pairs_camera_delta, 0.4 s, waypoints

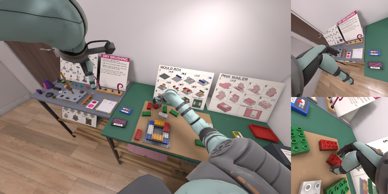R 88 65 770, -5 74 67, -50 -60 62, 43, tips 13 11 104, 18 67 105, 3 67 105. L -196 -63 348, -6 74 67, 52 60 -61, 81, tips 13 10 103, 18 -89 104, 3 -90 105. Base. Camera 596, 5 -74 -67

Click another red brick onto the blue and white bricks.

R: position x=+0 y=+4 z=+4 rotation rx=+0.1 ry=+0.0 rz=+0.0 grip=-12 thumb thumb_x=+0 thumb_y=+6 thumb_z=+0 index index_x=+0 index_y=-7 index_z=+0 middle middle_x=+0 middle_y=-7 middle_z=+0 | L: position x=+0 y=+0 z=+0 | base forward=+0 left=+0 turn_left=+0.0
